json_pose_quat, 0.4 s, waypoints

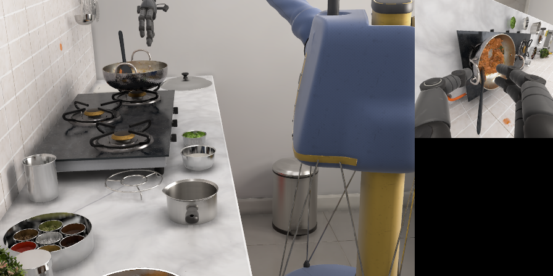R 820 -350 307, -11 62 -77, -11 77 63, 50, tips 0 -37 177, 15 35 178, -15 35 178. Base. Camera 43 1925 658, 22 -92 -32, -98 -22 -4
{"arm": {"position": [0.820, -0.350, 0.307], "rotation": [0.034, 0.071, -0.939, -0.334], "gripper": 0.050, "thumb": [0.000, -0.037, 0.177], "index": [0.015, 0.035, 0.178], "middle": [-0.015, 0.035, 0.178]}, "base": [0.000, 0.000, 0.000]}

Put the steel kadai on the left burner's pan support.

{"arm": {"position": [0.850, -0.348, 0.293], "rotation": [0.032, 0.072, -0.941, -0.329], "index": [0.015, 0.036, 0.178]}, "base": [0.000, 0.000, -0.001]}
